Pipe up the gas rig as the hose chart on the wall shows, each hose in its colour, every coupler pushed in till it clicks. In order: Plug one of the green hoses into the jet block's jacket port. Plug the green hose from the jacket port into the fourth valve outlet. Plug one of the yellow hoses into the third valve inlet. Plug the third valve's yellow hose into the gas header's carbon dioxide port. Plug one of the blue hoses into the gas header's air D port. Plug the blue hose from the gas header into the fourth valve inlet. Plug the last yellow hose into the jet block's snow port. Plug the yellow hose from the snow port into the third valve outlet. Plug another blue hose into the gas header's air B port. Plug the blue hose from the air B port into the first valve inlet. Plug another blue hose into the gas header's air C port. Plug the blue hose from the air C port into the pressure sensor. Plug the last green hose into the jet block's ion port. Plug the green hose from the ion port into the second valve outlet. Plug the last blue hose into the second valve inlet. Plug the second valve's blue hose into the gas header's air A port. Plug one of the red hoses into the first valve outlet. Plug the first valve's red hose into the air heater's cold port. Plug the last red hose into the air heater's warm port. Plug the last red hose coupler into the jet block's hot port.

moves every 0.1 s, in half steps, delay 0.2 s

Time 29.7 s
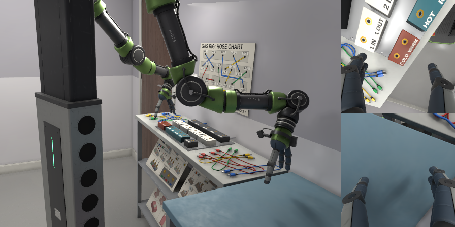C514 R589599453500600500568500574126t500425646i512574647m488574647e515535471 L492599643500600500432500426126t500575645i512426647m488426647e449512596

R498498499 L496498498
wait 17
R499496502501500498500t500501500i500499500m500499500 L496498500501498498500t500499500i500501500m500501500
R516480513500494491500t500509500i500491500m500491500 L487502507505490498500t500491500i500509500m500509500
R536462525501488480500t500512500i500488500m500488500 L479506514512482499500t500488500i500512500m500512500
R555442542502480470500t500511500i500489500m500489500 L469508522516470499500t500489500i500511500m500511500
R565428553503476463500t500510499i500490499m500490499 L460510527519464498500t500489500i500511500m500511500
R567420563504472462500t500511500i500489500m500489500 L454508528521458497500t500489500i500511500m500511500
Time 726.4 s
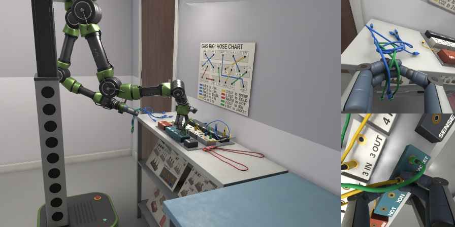C514 R517610595504599487447491416002t500490629i512512631m488506629e417555590 L447612686589540522532481407000t500504629i512498631m488497630e316551692

R489496499503500463500
R489496499503500463500t500504498i500493497m500499500
R489496499501500462500i500494497
R491498500502500461500i500493497
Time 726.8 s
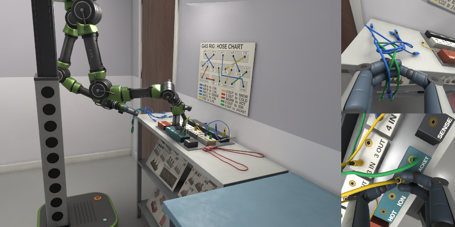C514 R516610595523597489446503416002t500490629i512512631m488506629e408556590 L447612686589540522532481407000t500504629i512498631m488497630e316551692

R489498499502500461500i500494497
R489500499503500463500i500493497
R492502498502500474500i500493496
R496504500
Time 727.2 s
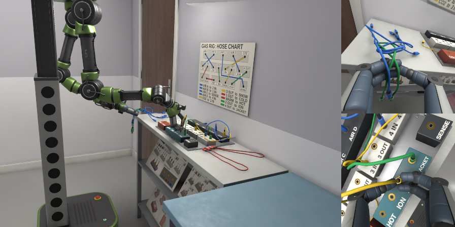C514 R516609595543590490448515416001t500490629i512512631m488505629e397557591 L447612686589540522532481407000t500504629i512498631m488497630e316551692

R498506499
R498506499i500494497
R498506499
Ri500493497
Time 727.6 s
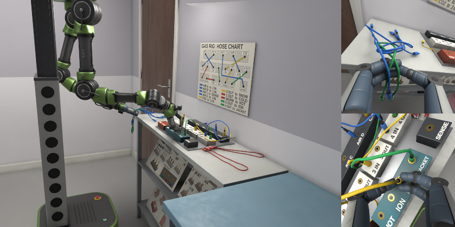C514 R515609595553585490450521416001t500490629i512512631m488505629e392557591 L447612686589540522532481407000t500504629i512498631m488497630e316551692

R497504501t500505497i500492496m500499499
Rt500506497i500491496m500498499
Rt500507496i500490495m500497498
Rt500508495
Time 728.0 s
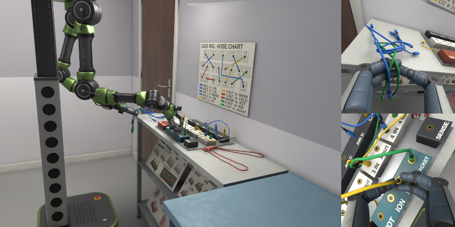C514 R515610595553584490450521416001t500490629i512512631m488505629e392557591 L447612686589540522532481407000t500504629i512498631m488497630e316551692

Ri500489494m500497498
Rt500508496m500498499
Rt500508496i500488494
Rt500513492i500484491m500495497
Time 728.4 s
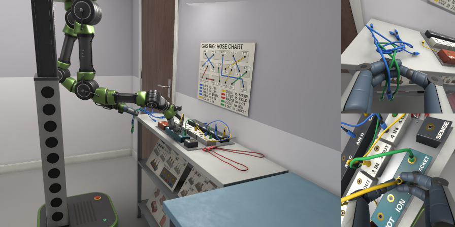C514 R515610595553584490450521416000t500491628i512512631m488502627e391557591 L447612686589540522532481407000t500504629i512498631m488497630e316551692

R500502500t500515489i500482489m500493496
R500504500
R500506500i500481489
R500506500t500514492
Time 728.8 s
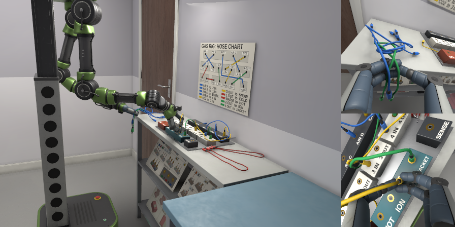C514 R515610595553584490450521416000t500492627i512512630m488500626e392557591 L447612686589540522532481407000t500504629i512498631m488497630e316551692

R499508502
R499510502
R500512500
hold
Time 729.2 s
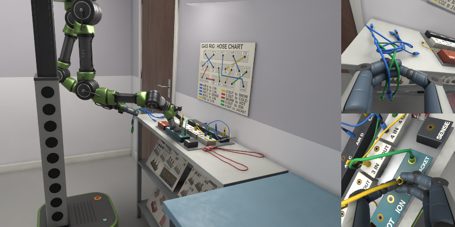C514 R516610595553584490450521416000t500493627i512512630m488499626e392557591 L447612686589540522532481407000t500504629i512498631m488497630e316551692

R497510496t500513492i500480488
R495512497
R494512499
R496512500
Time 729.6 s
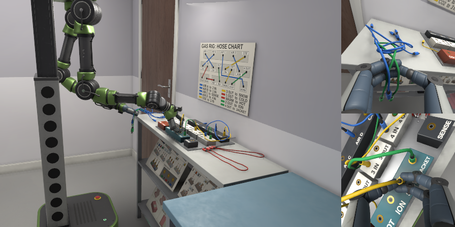C514 R516611595553584490450522416000t500493627i512512631m488500626e392557591 L447612686589540522532481407000t500504629i512498631m488497630e316551692

R497514501
hold
hold
hold
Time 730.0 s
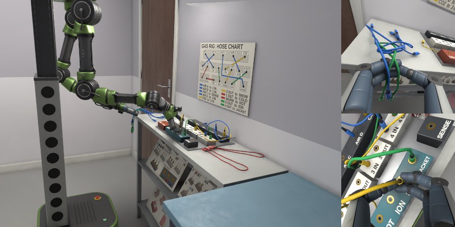C514 R516611595553584490450522416000t500493627i512512630m488499626e392557591 L447612686589540522532481407000t500504629i512498631m488497630e316551692

Rt500512493i500480487
hold
hold
R498508499
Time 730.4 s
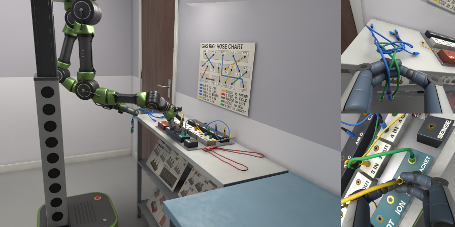C514 R516611595553584490450522416000t500493627i512512630m488499626e392557591 L447612686589540522532481407000t500504629i512498631m488497630e316551692

R498502499
R498498499
R497496501
R497494501
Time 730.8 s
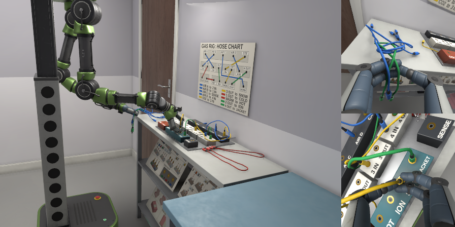C514 R516611595553584490450521416000t500493627i512512630m488499626e392557591 L447612686589540522532481407000t500504629i512498631m488497630e316551692

hold
R498494499t500509496i500482488m500497498
Rt500505499i500484490m500500499
Rt500504499i500485490m500501500
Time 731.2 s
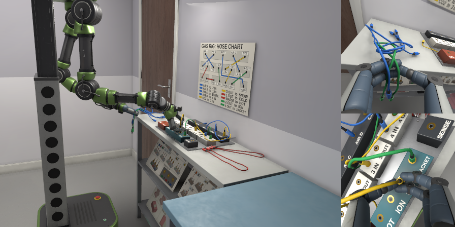C514 R516611595552585490450521416000t500493627i512512631m488499626e392557591 L447612686589540522532481407000t500504629i512498631m488497630e316551692

Rt500507497i500484489m500499499
Rt500510494i500483488m500497498
Rt500512492i500482487m500496497
Rt500514491i500480486m500495496
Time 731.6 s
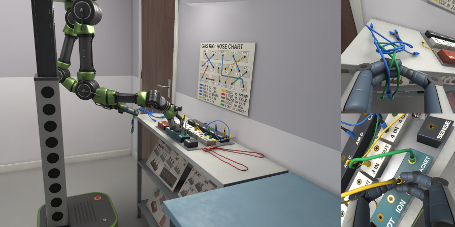C514 R516610595552585491450521416000t500491629i512512631m488500627e392557591 L447612686589540522532481407000t500504629i512498631m488497630e316551692

Rt500514491m500494496
Rt500515491i500479485
R498494499m500494496
R498492499
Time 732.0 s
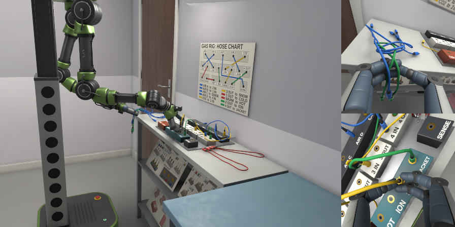C514 R516610595552585491450521416000t500492628i512512631m488499626e392557591 L447612686589540522532481407000t500504629i512498631m488497630e316551692

hold
hold
R496498500
Rt500511494i500480486m500496497
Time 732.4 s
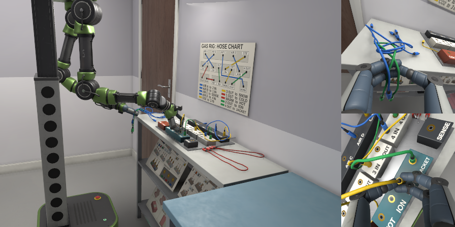C514 R516609595553585490450521416000t500493628i512512631m488499626e392557591 L447612686589540522532481407000t500504629i512498631m488497630e316551692

Rt500507497i500482489m500499499
Rt500504500i500485491m500501501
Rt500504499
R498500499m500501500
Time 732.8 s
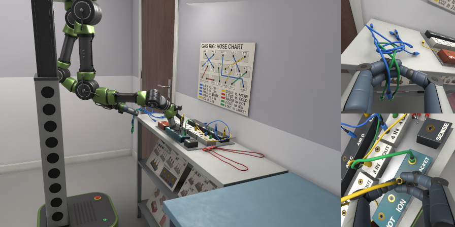C514 R516609595552585490450521416000t500492629i512512631m488499627e392557591 L447612686589540522532481407000t500504629i512498631m488497630e316551692

hold
R498502499t500507496i500487491
R500504500t500509494i500489493m500499499
R500506500t500514489i500491497m500497498
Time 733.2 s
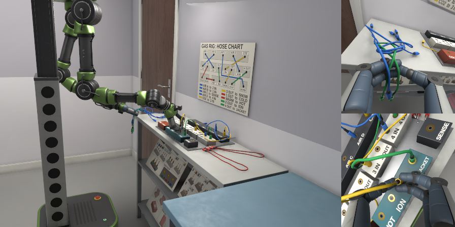C514 R516609595552585490450521416000t500490631i512509629m488500627e392557591 L447612686589540522532481407000t500504629i512498631m488497630e316551692

R500506500t500515488i500492499m500496498
R500506500t500513490m500495498
R499506502t500510493i500494499m500494498
R499508502t500511492i500494498m500493497
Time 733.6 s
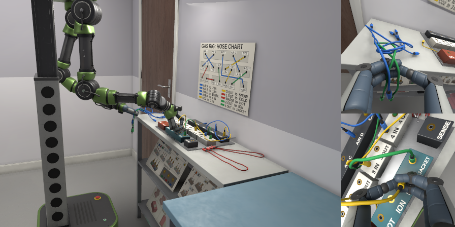C514 R516610595552585490450521416000t500496627i512503626m488501627e392557591 L447612686589540522532481407000t500504629i512498631m488497630e316551692

R500508500t500513490i500492497m500492496
R499510497t500515489i500491496m500490495
R498512495t500515488
R497512496
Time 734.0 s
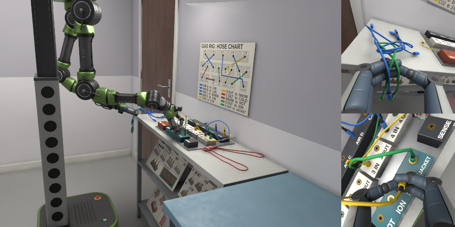C514 R516611595553584490450521416000t500496627i512502626m488501627e392557591 L447612686589540522532481407000t500503629i512498631m488497630e316551692

R496512498
hold
R498514499
hold
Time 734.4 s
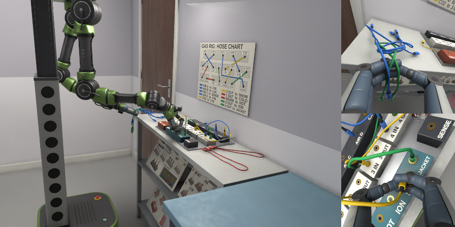C514 R516611595553584490450521416000t500496627i512501626m488500627e392557591 L447612686589540522532481407000t500503629i512498631m488497630e316551692

R501512498
hold
hold
hold
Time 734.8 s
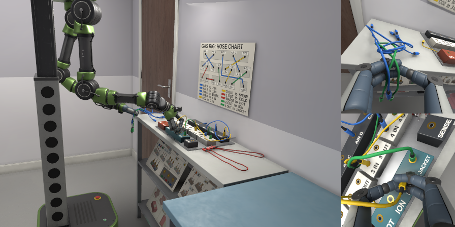C514 R515611595553584490450521416000t500496626i512500626m488500627e392557591 L447612686589540522532481407000t500503629i512498631m488497630e316551692

hold
hold
R499512497
R499510497
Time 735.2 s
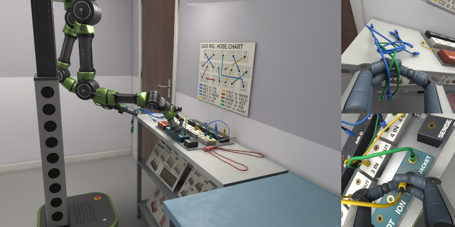C514 R516611595553584490450521416000t500497626i512500626m488500627e392557591 L447612686589540522532481407000t500503629i512498631m488497630e316551692

R499506497
R499502497
R497500501
R496500507
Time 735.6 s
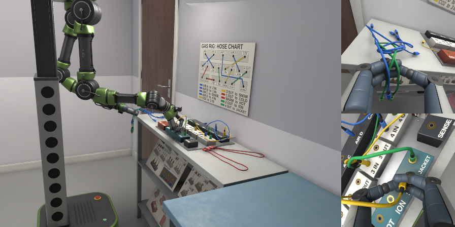C514 R516611595553584490450521416000t500497626i512501626m488500627e392557591 L447612686589540522532481407000t500503629i512498631m488497630e316551692

R494500512
R493502514
R492504512
R493506510
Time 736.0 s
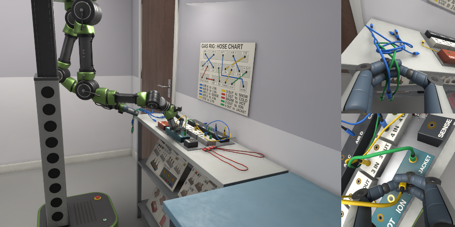C514 R515611596552585490450521416000t500497626i512501626m488500627e392557591 L447612686589540522532481407000t500503629i512498631m488497630e316551692

R495508506
R496508503
hold
R496506500
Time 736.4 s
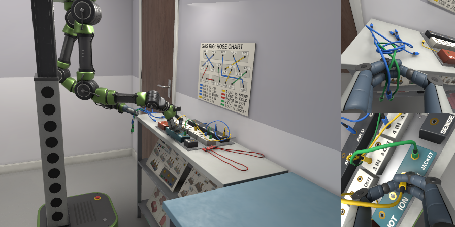C514 R515611598553584490450521416000t500497626i512501626m488501627e391557591 L447612686589540522532481407000t500504629i512498631m488497630e316551692

hold
hold
hold
hold
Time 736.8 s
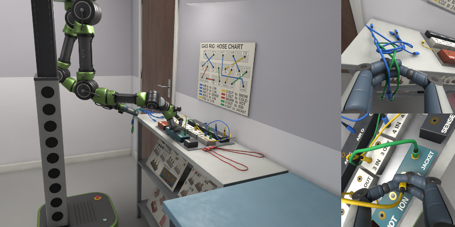C514 R515611598553584490450521416000t500497626i512501626m488501627e391557591 L447612686589540522532481407000t500503629i512498631m488497630e316551692

Rm500490494
R497504501t500512491i500494497m500492495
R496502503t500503497i500502501m500501499
Rt500493502i500510504m500510503
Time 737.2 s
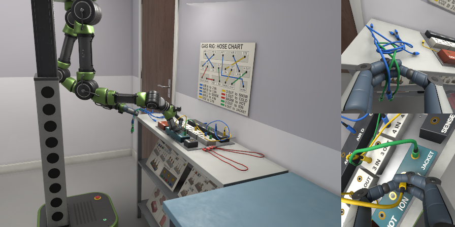C514 R515611598553584490450521416000t500497626i512501626m488500627e391557591 L447612686589540522532481407000t500503629i512498631m488497630e316551692

Rt500489503i500512505m500512503
Ri500513505m500513503
Rt500494502i500513506m500511503
Ri500512505m500509502
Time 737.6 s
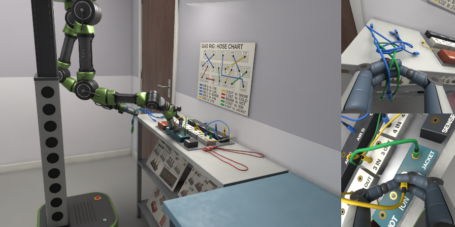C514 R515611598553584490450521416000t500492628i512504627m488506629e391557591 L447612686589540522532481407000t500503629i512498631m488497630e316551692

Ri500510505
Ri500510505
hold
Ri500509505m500505502
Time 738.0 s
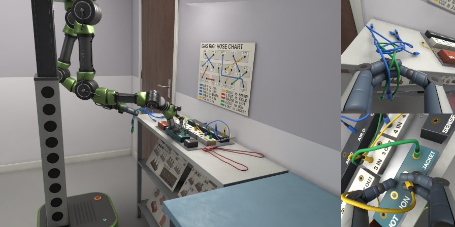C514 R515611598553584490450521416009t500486630i512512629m488513630e391557591 L447612686589540522532481407000t500503629i512498631m488497630e316551692

R495506497
Ri500508505
Rm500504502
hold
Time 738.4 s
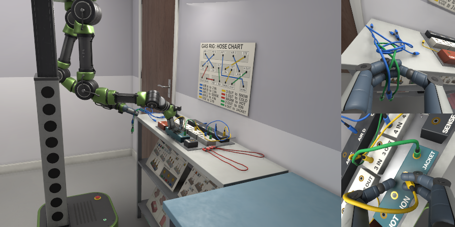C514 R515611598553584490450521416010t500486630i512513630m488514630e391557591 L447612686589540522532481407000t500503629i512498631m488497630e316551692

Rm500503502
Ri500507505
hold
Ri500507505m500502502
hold
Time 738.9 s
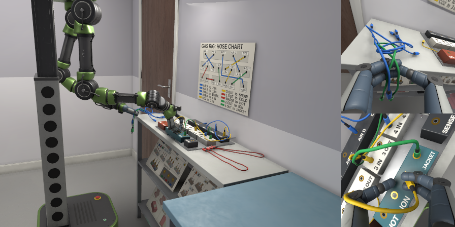C514 R515611598553584490450521416011t500486630i512514630m488514630e391557591 L447612686589540522532481407000t500503629i512498631m488497630e316551692

Rm500502502
hold
Rm500502502
hold
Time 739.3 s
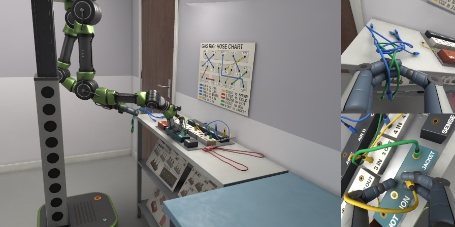C514 R515611598553584490450521416010t500486630i512513631m488514631e391557591 L447612686589540522532481407000t500503629i512498631m488497630e316551692

hold
hold
Rm500502501
hold
hold
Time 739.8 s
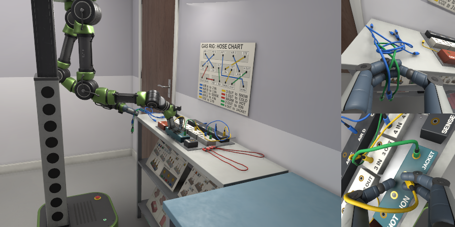C514 R515611598553584490450521416010t500486630i512513631m488514631e391557591 L447612686589540522532481407000t500503629i512498631m488497630e316551692

Rm500501501
hold
Ri500507504
hold
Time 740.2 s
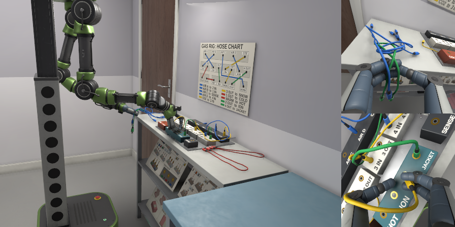C514 R515611598553584490450521416010t500486630i512513631m488513631e391557591 L447612686589540522532481407000t500503629i512498631m488497630e316551692

hold
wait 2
Ri500506504m500501500
hold
hold
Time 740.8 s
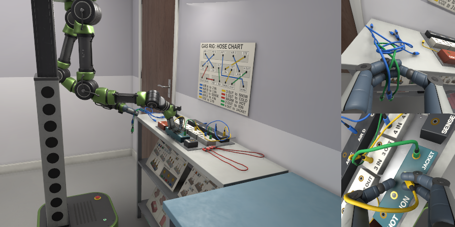C514 R515611598553584490451521416010t500486630i512513631m488513631e391557591 L447612686589540522532481407000t500503629i512498631m488497630e316551692

hold
hold
hold
hold
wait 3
